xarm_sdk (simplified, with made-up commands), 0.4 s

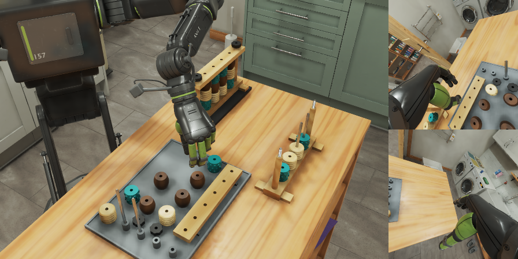R 580 -180 341, 0 0 -100, 100 0 0, 96, tips 15 -12 123, 21 106 124, 4 106 125, -13 107 122, -28 104 102. L 616 252 219, 0 1 -100, -99 -10 0, 28, tips 15 -25 125, 24 -68 125, 6 -69 125, -10 -40 66, -22 -39 59. Base. Camera 1302 27 938, -71 24 -66, 34 94 -2
right.set_servo_cartesian([579.7, -179.8, 341.1, -179.8, 0.1, 90.0])
right.set_gripper_position(850)
right.move_thumb(14.9, -12.0, 123.1)
right.move_index(21.1, 105.6, 124.2)
right.move_middle(3.9, 106.3, 125.3)
right.move_ring(-12.5, 106.7, 121.6)
right.move_little(-28.2, 104.3, 102.2)
left.set_servo_cartesian([616.3, 252.3, 219.5, -179.7, 0.8, -84.0])
left.set_gripper_position(248)
left.move_thumb(15.2, -25.3, 124.5)
left.move_index(23.5, -68.1, 125.5)
left.move_middle(6.4, -68.7, 125.5)
left.move_ring(-9.9, -40.0, 65.9)
left.move_little(-21.7, -39.5, 59.3)
base.move(0.0, 0.0, 0.0)

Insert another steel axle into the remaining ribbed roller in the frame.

right.set_servo_cartesian([579.7, -180.4, 340.9, -179.8, 0.1, 90.0])
left.set_servo_cartesian([634.0, 152.5, 204.8, -179.7, 0.7, -85.8])
left.set_gripper_position(249)
left.move_thumb(15.2, -25.4, 124.5)
left.move_index(23.2, -68.7, 125.5)
left.move_middle(6.3, -69.5, 125.1)
left.move_ring(-10.0, -40.1, 65.4)
left.move_little(-21.5, -39.5, 59.4)
